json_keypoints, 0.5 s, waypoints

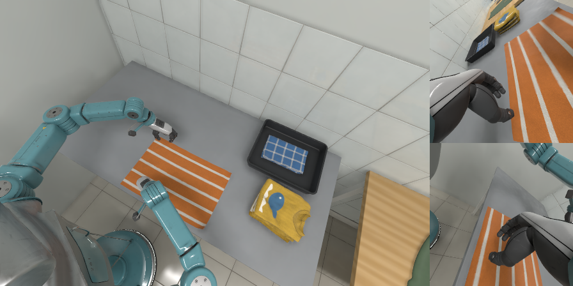R 435 64 861, 1 -9 -100, -1 100 -9, 40, tips 15 19 124, 22 74 125, 4 75 125. L 621 245 861, -6 5 -100, -75 66 8, 40, tips 15 -20 124, 21 -74 125, 4 -74 125. Base. Camera 465 -226 1692, 35 33 -88, 77 -63 7
{"right": {"points": [434.2, 75.0, 980.6, 435.1, 34.5, 863.8, 434.4, 93.9, 858.5], "thumb": [15.0, 19.5, 124.1], "index": [21.5, 73.7, 125.4], "middle": [4.0, 74.6, 124.9]}, "left": {"points": [627.6, 238.8, 980.2, 598.3, 264.4, 862.9, 642.8, 225.2, 858.3], "thumb": [15.1, -19.6, 124.5], "index": [21.1, -74.0, 125.2], "middle": [4.0, -74.2, 125.2]}, "base": [0.0, 0.0, 0.000]}

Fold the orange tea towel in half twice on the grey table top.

{"right": {"points": [384.9, 189.9, 947.6, 397.9, 161.4, 828.0, 374.0, 216.0, 827.3], "thumb": [15.2, 19.2, 124.1], "index": [21.5, 73.8, 125.4], "middle": [4.0, 74.7, 124.8]}, "left": {"points": [605.8, 281.8, 947.9, 593.1, 310.1, 828.2, 617.2, 255.6, 827.7], "thumb": [15.2, -19.8, 124.5], "index": [21.1, -73.6, 125.1], "middle": [4.0, -73.8, 125.1]}, "base": [0.0, -0.1, 0.000]}
